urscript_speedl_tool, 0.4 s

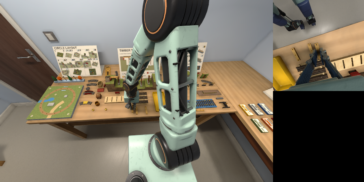R -32 648 335, 0 100 0, -100 0 -1, 13. Base. Camera 698, 0 79 61, 100 0 0

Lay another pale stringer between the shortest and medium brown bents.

speedl(in_tool([-0.122, 0.045, -0.139, 0.00, 0.00, 0.85]), a=5)
rq_move(239)
set_base([0.000, 0.000, 0.000])
